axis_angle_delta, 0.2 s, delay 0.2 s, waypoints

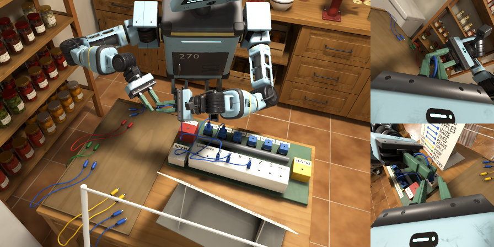R 486 -186 228, 63 57 -52, 67 -74 1, 29. L 506 -165 243, -11 -97 -21, -82 -3 57, 13. Base. Camera 1311 -75 1023, -68 0 -73, 0 100 1

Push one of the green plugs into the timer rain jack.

right position: -2.2 -4.3 0.2; rotation: 0.00 0.81 -0.59 8.0
left position: 0.6 5.2 0.9; rotation: 0.73 -0.60 0.33 7.3; gripper: 0.0
base: 0.0 0.0 0.0
